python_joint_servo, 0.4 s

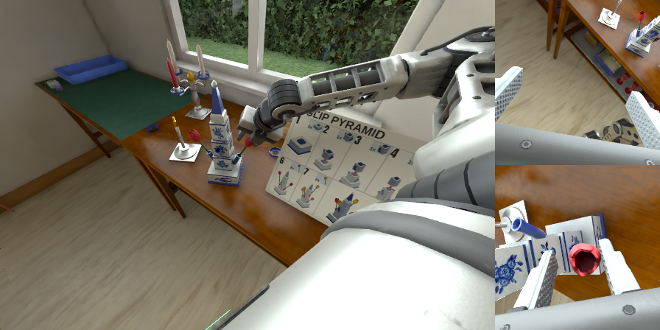R joints 105 71 -118 127 -124 58 110, 449 -268 174, 54 5 -84, -56 -72 -41, 45. L joints 73 126 -30 117 -36 80 -16, 258 373 490, 62 -40 -68, -48 -87 7, 110. Torso joints 463. Base. Head -33 48. Camera 107 -43 514, 56 -36 -74, -54 -84 0
right.servo_j([1.839, 1.241, -2.051, 2.224, -2.156, 1.012, 1.927])
right.gripper.move(0.045)
left.servo_j([1.269, 2.200, -0.521, 2.039, -0.631, 1.395, -0.276])
left.gripper.move(0.110)
torso.move(0.463)
base.move(0.000, 0.000, 0.000)
head.move(-0.575, 0.838)

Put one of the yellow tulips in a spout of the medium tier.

right.servo_j([1.902, 1.294, -2.008, 2.168, -2.000, 1.030, 1.658])
left.servo_j([1.267, 2.199, -0.519, 2.039, -0.632, 1.394, -0.275])
